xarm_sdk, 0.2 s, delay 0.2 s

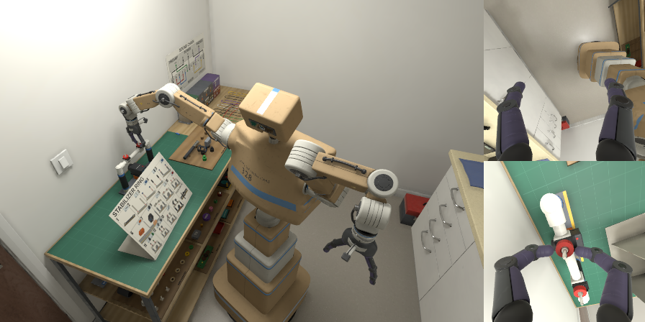R 234 -745 203, -1 1 -100, -4 100 1, 31, tips 0 -24 130, 0 23 131. L 223 454 384, 0 0 -100, 0 -100 0, 126, tips 0 75 146, 0 -74 147. Base. Camera 772 525 1164, -56 -52 -65, -68 73 1
right.set_servo_cartesian([233.9, -744.9, 203.1, 179.7, -0.4, -177.7])
right.set_gripper_position(206)
right.move_thumb(0.0, -23.7, 129.6)
right.move_index(0.0, 23.4, 130.8)
left.set_servo_cartesian([222.6, 454.3, 384.5, -180.0, 0.1, 0.0])
left.set_gripper_position(850)
left.move_thumb(0.0, 74.5, 146.0)
left.move_index(0.0, -74.1, 146.5)
base.move(0.0, 0.0, 0.0)

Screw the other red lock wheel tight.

right.set_servo_cartesian([233.7, -744.9, 203.5, 179.8, 0.1, -124.7])
right.set_gripper_position(203)
right.move_thumb(0.0, -23.2, 129.6)
right.move_index(0.0, 23.3, 130.9)
left.set_servo_cartesian([222.4, 454.3, 384.5, -180.0, 0.1, 0.0])
base.move(0.2, -0.1, 0.0)
